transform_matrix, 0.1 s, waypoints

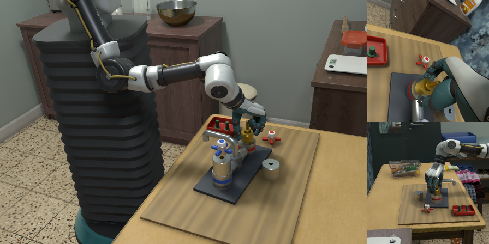R 521 -301 89, 0 -3 -100, 80 60 -2, 42, tips 16 19 125, 24 75 126, 7 75 126, -10 40 66, -22 39 60. Base. Camera 512 -1253 682, -16 85 -50, 99 15 -7
matrix: -0.601 0.799 0.000 0.521 0.799 0.601 -0.026 -0.301 -0.020 -0.015 -1.000 0.089; gripper: 0.042; thumb: 0.016 0.019 0.125; index: 0.024 0.075 0.126; middle: 0.007 0.075 0.126; ring: -0.010 0.040 0.066; little: -0.022 0.039 0.060
base: 0.000 0.000 0.000

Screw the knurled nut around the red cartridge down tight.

matrix: -0.798 0.602 -0.004 0.521 0.603 0.798 -0.009 -0.301 -0.002 -0.010 -1.000 0.090; thumb: 0.015 0.019 0.125; little: -0.021 0.040 0.059
